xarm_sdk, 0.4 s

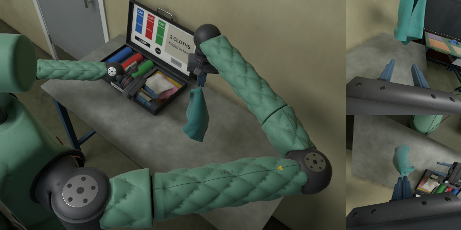R 688 -141 442, 0 -1 -100, -57 82 0, 2. L 640 63 224, 16 -93 -34, -99 -17 0, 44. Base. Camera -34 -569 1317, 49 37 -79, 64 -77 3
right.set_servo_cartesian([687.9, -140.8, 442.1, -179.8, -0.2, -145.6])
right.set_gripper_position(17)
left.set_servo_cartesian([640.4, 63.4, 224.3, -179.9, -70.0, -80.2])
left.set_gripper_position(342)
base.move(0.0, 0.0, 0.0)

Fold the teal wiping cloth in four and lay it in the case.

right.set_servo_cartesian([688.2, -140.5, 442.1, -179.8, -0.2, -145.6])
right.set_gripper_position(35)
